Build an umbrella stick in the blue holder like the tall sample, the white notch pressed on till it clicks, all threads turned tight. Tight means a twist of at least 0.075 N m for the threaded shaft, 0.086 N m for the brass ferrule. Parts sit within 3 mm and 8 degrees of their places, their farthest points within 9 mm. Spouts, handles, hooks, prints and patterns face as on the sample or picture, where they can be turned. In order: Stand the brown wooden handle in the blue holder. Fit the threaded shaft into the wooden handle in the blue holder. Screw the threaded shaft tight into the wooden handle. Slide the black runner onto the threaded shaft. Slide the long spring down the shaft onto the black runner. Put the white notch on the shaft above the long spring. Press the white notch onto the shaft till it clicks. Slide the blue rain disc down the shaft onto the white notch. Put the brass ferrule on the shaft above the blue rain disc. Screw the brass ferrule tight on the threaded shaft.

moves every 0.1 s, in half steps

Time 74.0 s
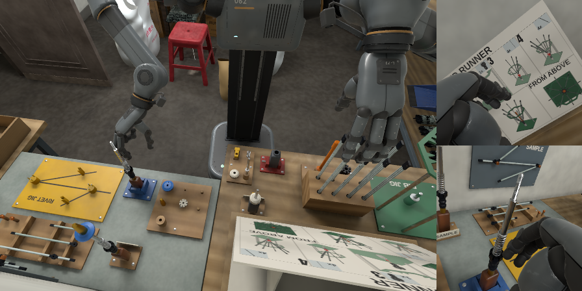C554 R438653353513594468412496453052t516512624i527581625m506581625r487540566e406570446 L558587319499600500508500600096t517513622i529394623m506393625r482393621e630581384

R585560449514494506500e511584392
R581558439518494508500
R577554429518494510500
R571554427520492512500
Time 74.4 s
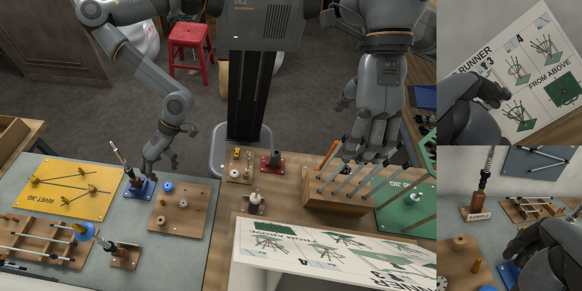C554 R453665342509597478414497449052t516512624i527581625m506581625r487540566e412588421 L558587319500600500508500600096t517513622i529394623m506393625r482393621e630581384

R561558427522492512500
R553558433520494512500
R539550452516494510500e561530437
R522536474510496506500
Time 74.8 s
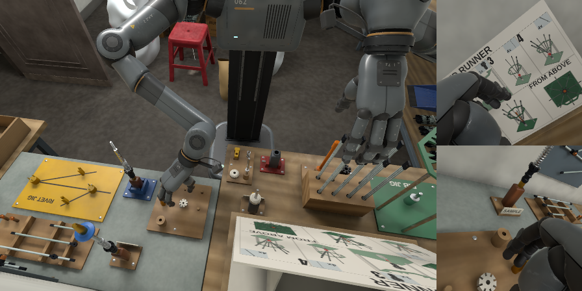C554 R466679327499600496417497444052t516512624i527581625m506581625r487540566e427599403 L558587319500600500508500600096t517513622i529394623m506393625r482393621e630581384

R508518488504498504500
R500506498
hold
hold
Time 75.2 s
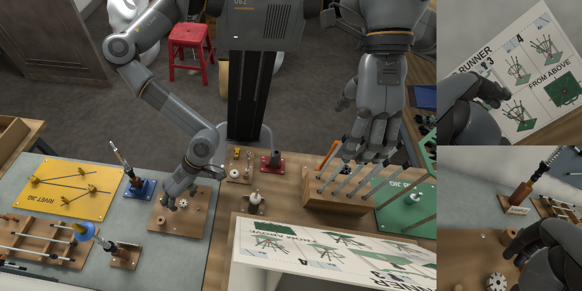C554 R467681325498600498418497443052t516512624i527581625m506581625r487540566e429600401 L558587319500600500508500600096t517513622i529394623m506393625r482393621e630581384

R500512500500500500500t500505500i500497500m500497500
R500524498502500502500t500507500i500495500m500495500
R500528500m500495500
R500524500t500505500i499494500m500495500
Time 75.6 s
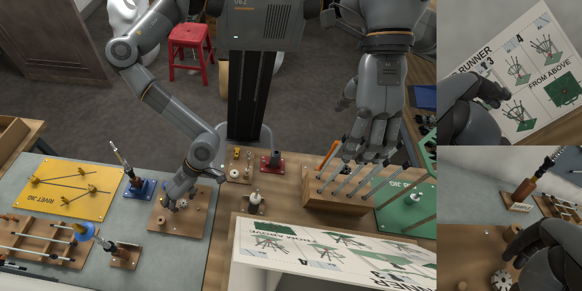C554 R467685325497600499418497443043t516518624i526577625m506577625r487540566e431603400 L558587319499600500508500600096t517513622i529394623m506393625r482393621e630581384

R498514500t500504500i499494500m500495500
R500504500t500504500i499494500m500495500
Rt500505500i499494500m500495500
Rt500505500i499494500m500495500
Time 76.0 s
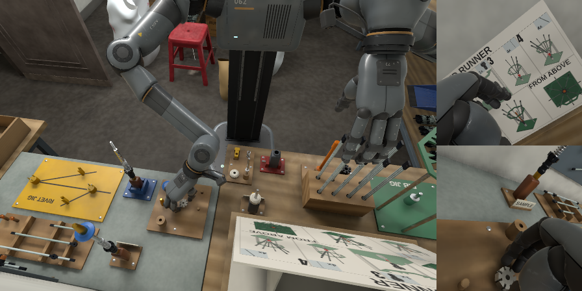C554 R467687325497600499418496443032t516522624i526570625m506571625r487540566e431604400 L558587319499600500508500600096t517513622i529394623m506393625r482393621e630581384

Rt500505500i499493500m500495500
Rt500505500i499493500m500495500
Rt500505500i499493500m500495500
Rt500500499i500499499m500495500
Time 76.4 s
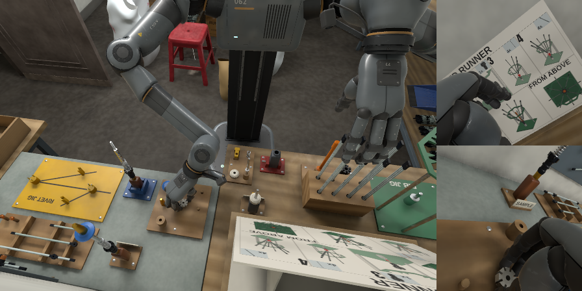C554 R467687325497600499418496443022t516526624i525564626m506565625r487540566e431604400 L558587319499600500508500600096t517513622i529394623m506393625r482393621e630581384

Ri500499499m500495500
Rm500495500
Rt501508499i499494499m500499499
R500498500t501515497i499492498m500498498r500500498
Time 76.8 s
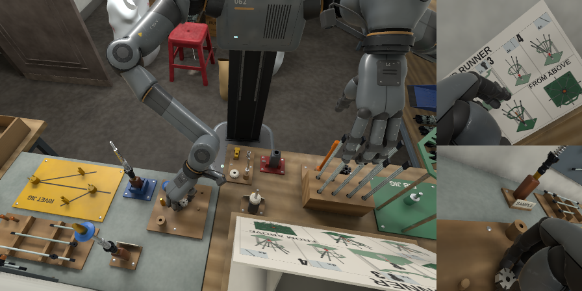C554 R467687325497600499418496443022t516524624i525563625m506562625r487540566e431604400 L558587319499600500508500600096t517513622i529394623m506393625r482393621e630581384

R498486502t501516497i499492498m500497498r500500497
R492466502500498500500
R478442506500496500500t502513497i499492498m500495498r500500497e470464516
R464422510500494500500r500500497e458446525
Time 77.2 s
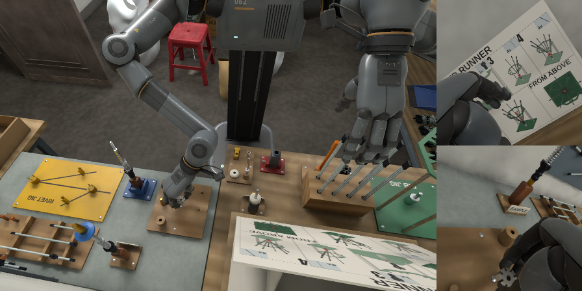C554 R465680326497600499419496442020t515527624i525563625m506563625r487540563e428599402 L558587319499600500508500600096t517513622i529394623m506393625r482393621e630581384

R454406513500490500500t503513497i499491498e450436537
R448396515500488500500t503515496i499490497m500494497r500500497e447434549
R448392517500490500500t502517496i499489497e453432553
R448388517500490500500t502518495i499489496m500493497r500501497e459430556 Le502498500
